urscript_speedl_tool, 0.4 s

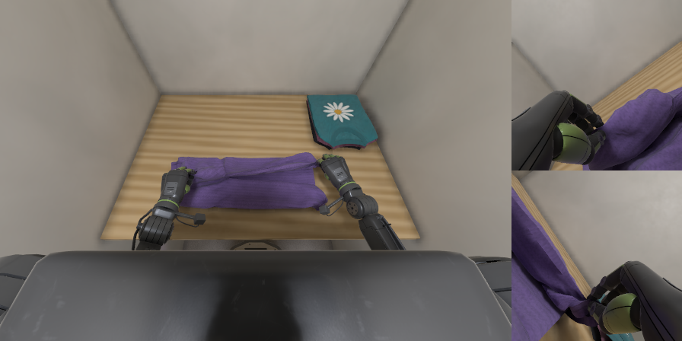R 262 576 362, 1 72 70, -42 -63 65, 0, tips 18 49 121, 22 60 127, 1 52 125, -13 48 121, -28 50 110. L -234 545 285, 0 81 59, -1 59 -81, 0, tips 19 -49 120, 22 -62 127, 4 -52 124, -13 -49 122, -28 -52 109. Base. Head 0 60. Camera 647, 0 87 50, 100 0 0

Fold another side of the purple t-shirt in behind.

speedl(in_tool([0.016, -0.030, 0.009, -0.02, -0.01, 0.00]), a=5) # right
rq_move(255) # right
set_thumb([0.000, 0.000, 0.000]) # right
set_index([0.000, 0.000, 0.000]) # right
set_middle([0.000, 0.000, 0.000]) # right
set_ring([0.000, 0.000, 0.000]) # right
set_little([0.000, 0.000, 0.000]) # right
speedl(in_tool([0.000, 0.052, 0.033, -0.01, 0.00, 0.00]), a=5) # left
rq_move(255) # left
set_thumb([0.000, 0.000, 0.000]) # left
set_index([0.000, 0.000, 0.000]) # left
set_middle([0.000, 0.000, 0.000]) # left
set_ring([0.000, 0.000, 0.000]) # left
set_little([0.000, 0.000, 0.000]) # left
set_base([0.000, 0.000, 0.000])
set_head([0.00, 0.00])
